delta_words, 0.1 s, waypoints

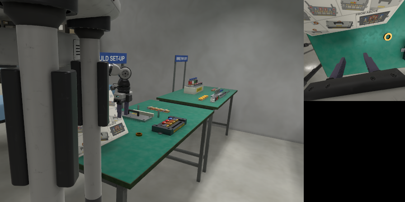R -138 336 1126, -1 100 0, 43 0 90, 54. Base. Camera 523, 1 22 98, 100 -6 0

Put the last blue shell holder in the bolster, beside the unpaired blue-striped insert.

R left 51 up 50 away 39 ccw 12 B500500500
